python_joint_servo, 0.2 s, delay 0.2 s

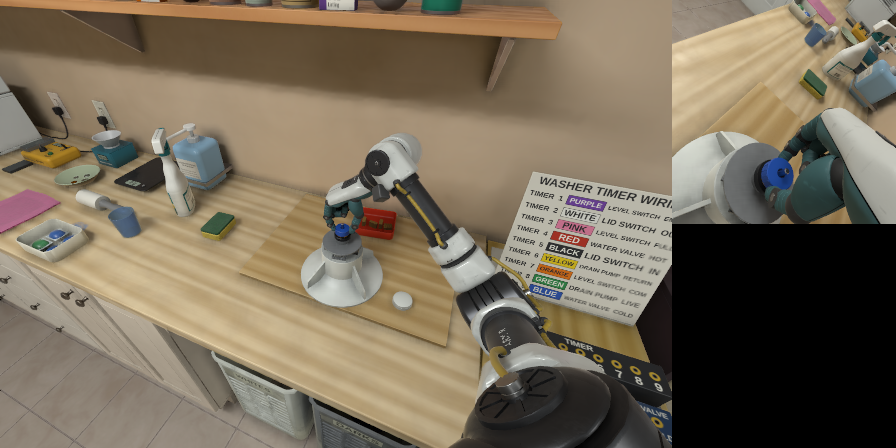R joints 27 46 103 69 -92 -24, 492 -373 1073, 0 0 -100, 76 66 0, 14, tips 14 26 124, 15 67 125, 6 44 66, -10 41 58, -21 40 53. Torso joints 424. Base. Head -35 40. Camera 63 -54 1537, 62 -44 -65, -57 -82 0
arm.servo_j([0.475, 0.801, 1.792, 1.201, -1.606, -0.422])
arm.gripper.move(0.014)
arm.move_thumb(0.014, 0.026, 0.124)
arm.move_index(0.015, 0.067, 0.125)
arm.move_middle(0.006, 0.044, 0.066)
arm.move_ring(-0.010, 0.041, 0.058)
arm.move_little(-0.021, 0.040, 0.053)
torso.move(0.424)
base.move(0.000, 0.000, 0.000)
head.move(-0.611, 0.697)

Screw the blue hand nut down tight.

arm.servo_j([0.374, 0.681, 1.991, 0.675, -1.622, 0.222])
arm.gripper.move(0.001)
arm.move_thumb(0.019, 0.061, 0.110)
arm.move_index(0.021, 0.033, 0.109)
arm.move_middle(0.006, 0.045, 0.063)
arm.move_ring(-0.011, 0.042, 0.056)
arm.move_little(-0.021, 0.041, 0.052)
